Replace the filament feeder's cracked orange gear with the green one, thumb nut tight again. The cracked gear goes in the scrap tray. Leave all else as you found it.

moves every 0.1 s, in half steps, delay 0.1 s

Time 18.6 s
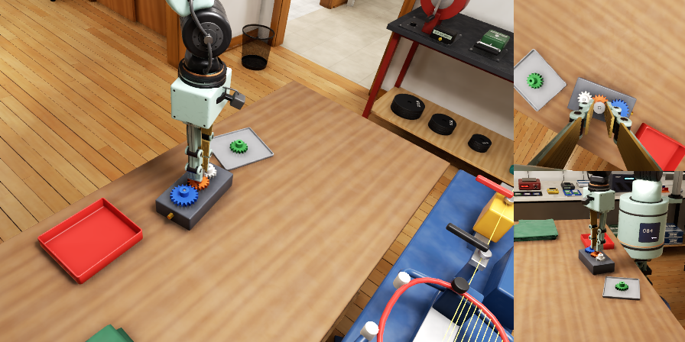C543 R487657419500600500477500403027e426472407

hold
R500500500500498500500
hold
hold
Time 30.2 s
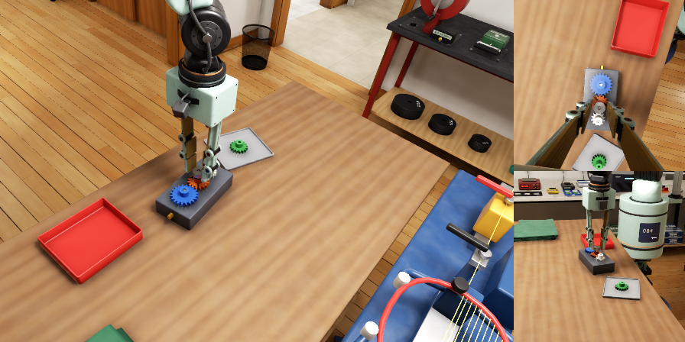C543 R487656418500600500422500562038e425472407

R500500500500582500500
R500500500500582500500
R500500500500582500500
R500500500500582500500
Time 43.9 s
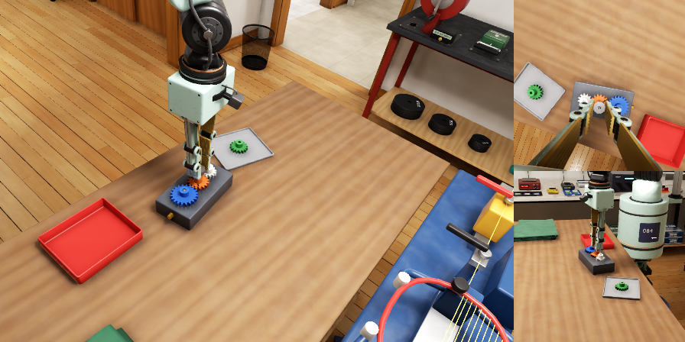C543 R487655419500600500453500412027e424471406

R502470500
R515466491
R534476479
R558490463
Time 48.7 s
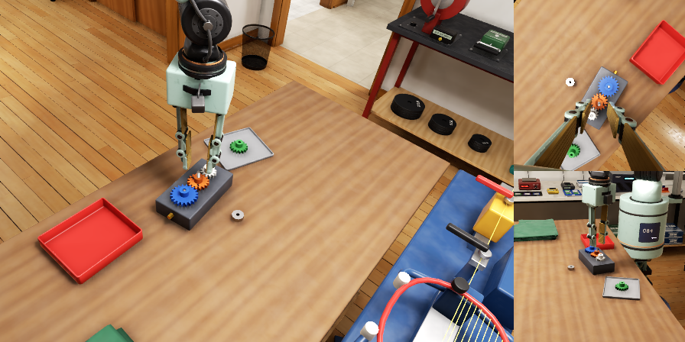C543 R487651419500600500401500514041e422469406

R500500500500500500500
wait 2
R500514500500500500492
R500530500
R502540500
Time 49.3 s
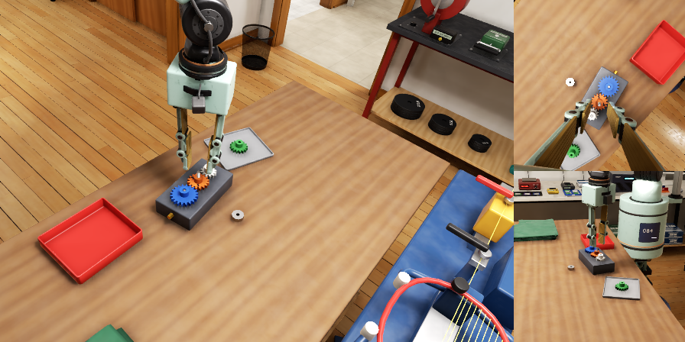C543 R486652419500600500401500514040e423469406

R502536500
R500528500
R500520500
hold
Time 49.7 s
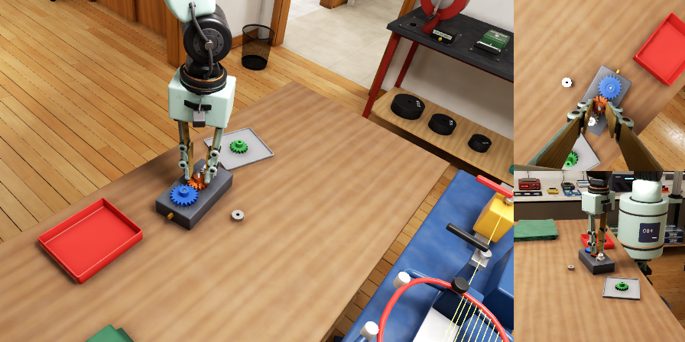C543 R487660419499600500401499514033e428474407

hold
hold
R500500500500500500467
hold
hold
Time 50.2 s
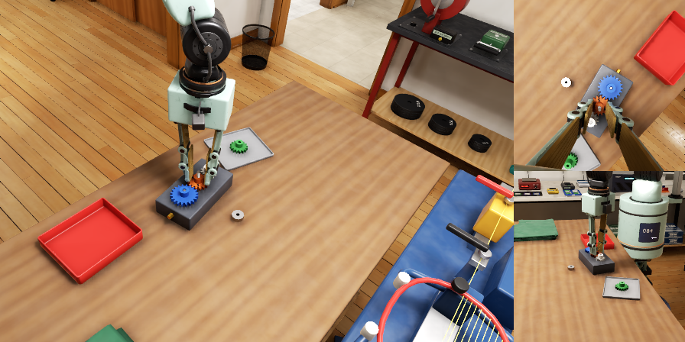C543 R487661419500600500401500514033e429475407

hold
hold
hold
hold
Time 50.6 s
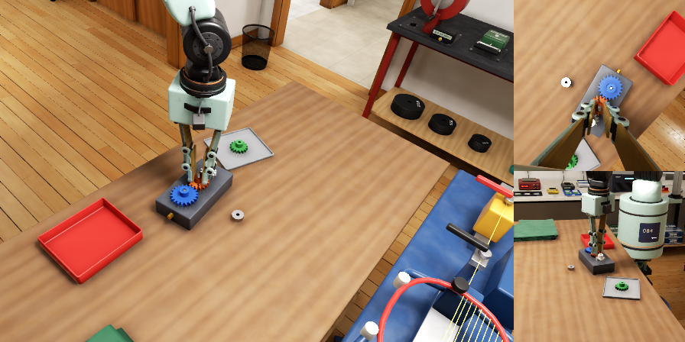C543 R487661419500600500401500514019e429475407

hold
R500488500
R500476500
R500462500
R500456500
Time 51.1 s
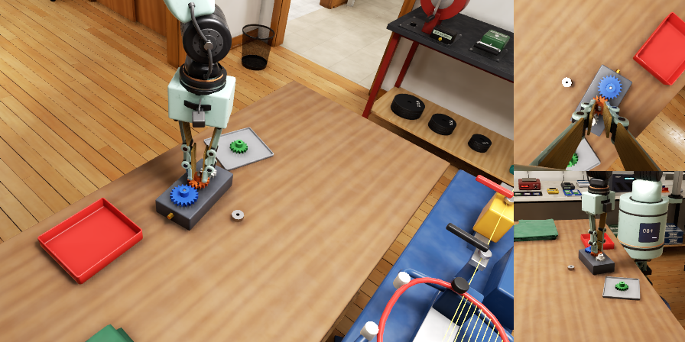C543 R487659419500600500401500514019e427473407

R500452500
R498454498
R483464486
R467474471
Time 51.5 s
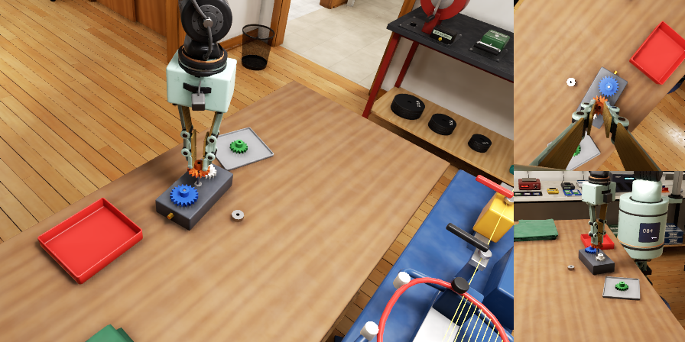C543 R486649418500600500401500514019e420467406

R446484453
R432492439
R422498432
R422500432
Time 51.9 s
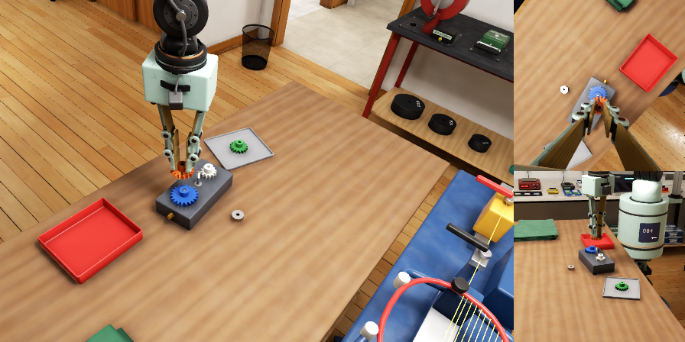C543 R476645409501600501401501514019e412461400

R420500432
R420500434
R420502432
R424506432
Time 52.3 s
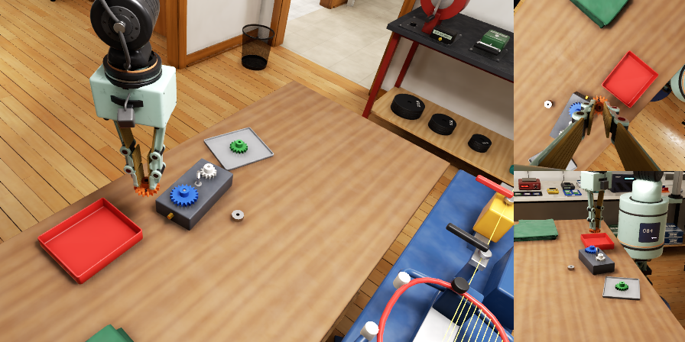C543 R459645395501600502401501515019e403456391

R428524437
R435542445
R456562462
R474568479
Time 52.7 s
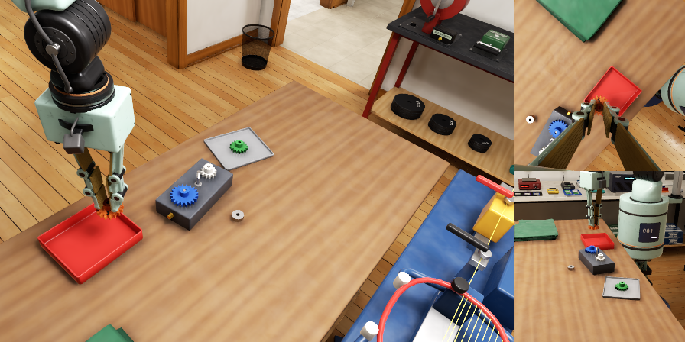C543 R444650381501600502401501514019e401455382

R491560491
R496540498
R500518500
hold
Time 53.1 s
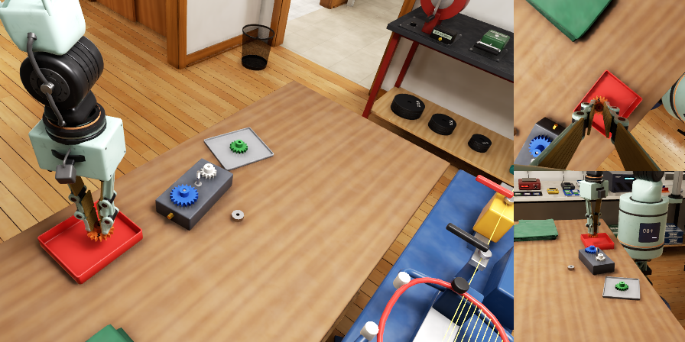C543 R440662378500600500401499515019e414462380

hold
R500500500
R500504500
R500516500
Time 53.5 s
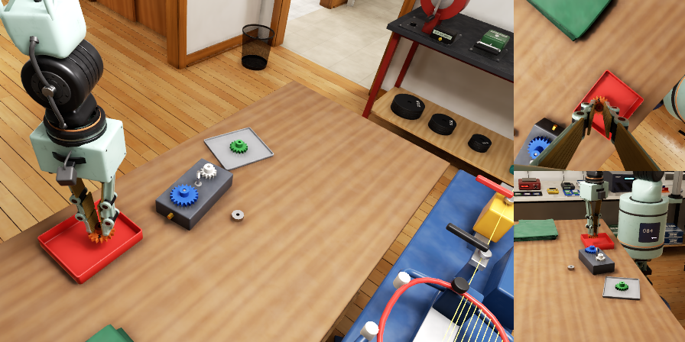C543 R440662378500600500401500514019e414463380

R500530500
R500540500
R500540500
R500532500
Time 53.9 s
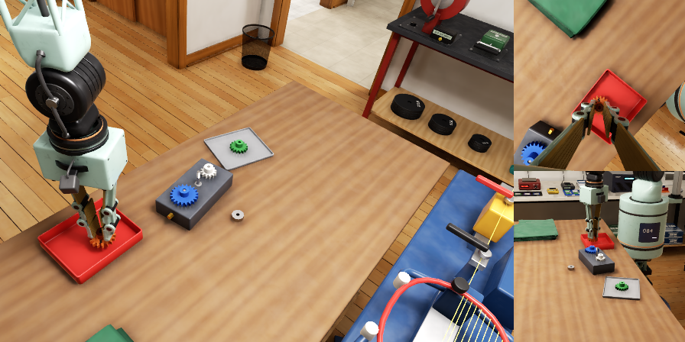C543 R440667378500600500401500514019e421467380

R498520500500500500514
R500508500
hold
hold
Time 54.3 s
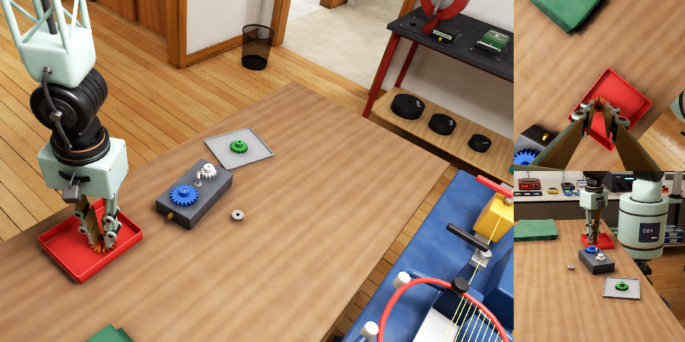C543 R440673378499600500401499515022e426471379

hold
hold
R500482500
R500460500
R502432504
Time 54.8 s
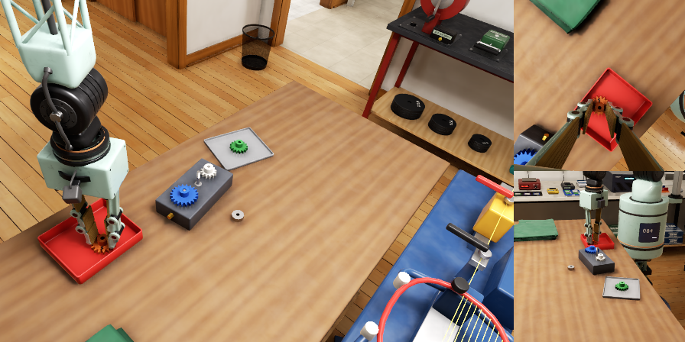C543 R440672378499600500401499514034e425470379

R507418509500500500510
R518410524
R532416541
R550442563
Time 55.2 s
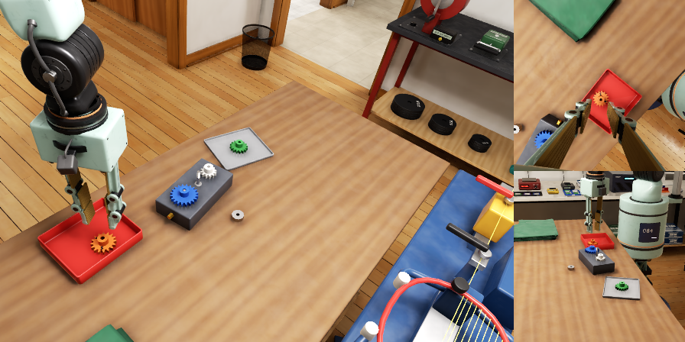C543 R441658380500600500401500514041e407458383

R563472576
R570494585
R570498587
R570500587
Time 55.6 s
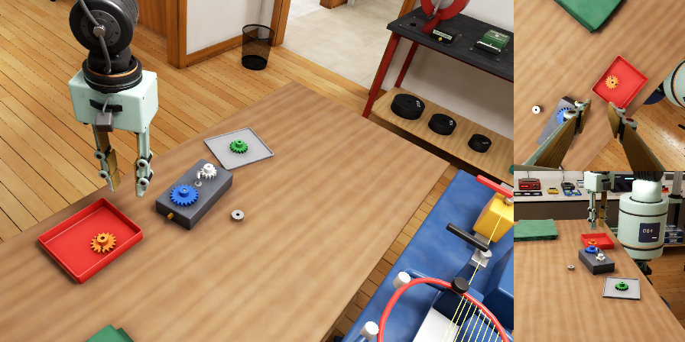C543 R452647393500600499401500515044e404456393

R570502587
R570502589
R570502589
R570502589
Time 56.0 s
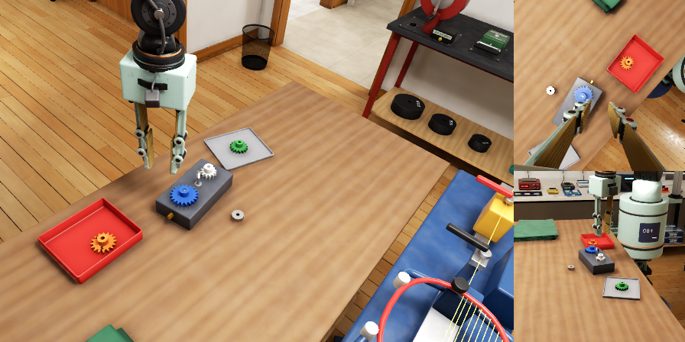C543 R469647414499600498401499515044e410461404

R570502587
R570502587
R570502587
R570504589
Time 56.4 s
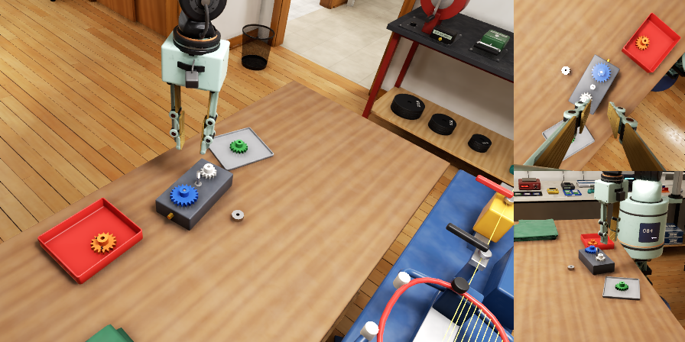C543 R483647432499600498401499515044e417467414

R570502589
R570502587
R568506585
R568518585
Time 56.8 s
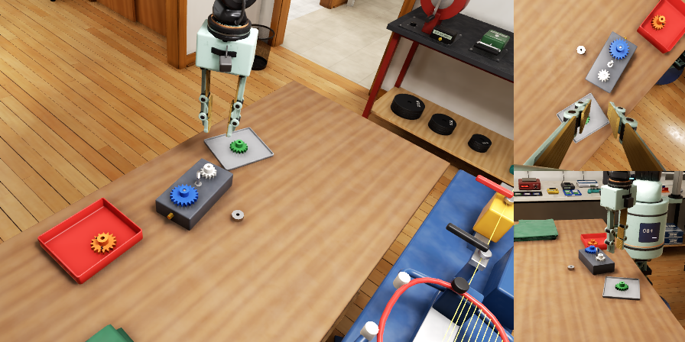C543 R498647451498600499401499515044e425475424

R563536578
R547556559
R529570537
R514564517
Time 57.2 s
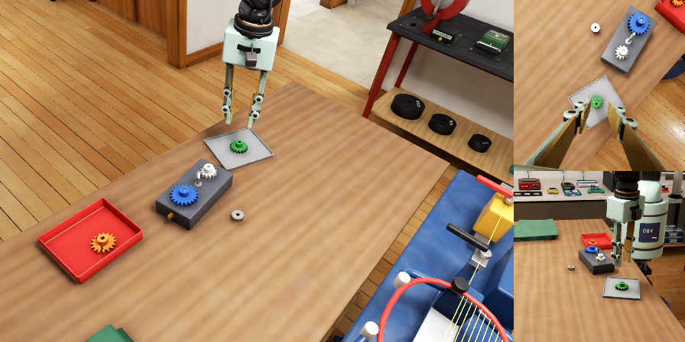C543 R510653466498600498401498514044e434487434

R503546506
R498522500
R498506500
hold
